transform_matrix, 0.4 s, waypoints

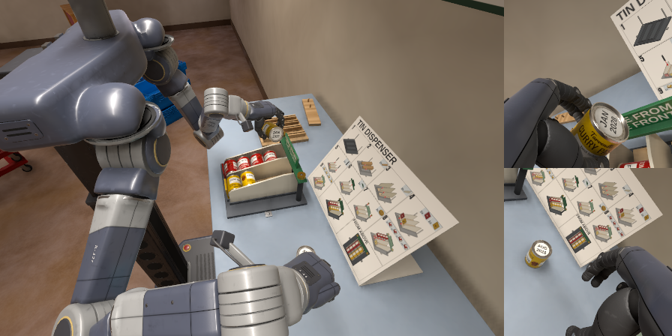R 335 -441 241, -1 0 -100, 86 50 -1, 58, tips 15 10 124, 23 83 125, 7 83 125, -10 40 66, -21 40 60. L 408 70 233, 31 17 -94, -89 -29 -35, 47, tips 15 -12 124, 24 -75 125, 6 -75 125, -10 -42 56, -22 -42 51. Base. Camera 247 -596 720, 9 71 -69, 98 -17 -5
right matrix: -0.503 0.864 -0.009 0.335 0.864 0.503 0.003 -0.441 0.007 -0.006 -1.000 0.241; gripper: 0.058; thumb: 0.015 0.010 0.124; index: 0.023 0.083 0.125; middle: 0.007 0.083 0.125; ring: -0.010 0.040 0.066; little: -0.021 0.040 0.060
left matrix: 0.336 -0.890 0.308 0.408 -0.940 -0.294 0.175 0.070 -0.065 -0.348 -0.935 0.233; gripper: 0.047; thumb: 0.015 -0.012 0.124; index: 0.024 -0.075 0.125; middle: 0.006 -0.075 0.125; ring: -0.010 -0.042 0.056; little: -0.022 -0.042 0.051
base: 0.000 0.000 0.000

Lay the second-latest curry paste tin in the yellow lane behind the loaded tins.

right matrix: -0.503 0.864 -0.009 0.336 0.864 0.503 0.004 -0.441 0.008 -0.006 -1.000 0.240; gripper: 0.059
left matrix: 0.202 -0.954 0.223 0.390 -0.951 -0.137 0.276 0.021 -0.233 -0.268 -0.935 0.216; gripper: 0.033; thumb: 0.017 -0.036 0.121; index: 0.023 -0.062 0.123; middle: 0.005 -0.064 0.122
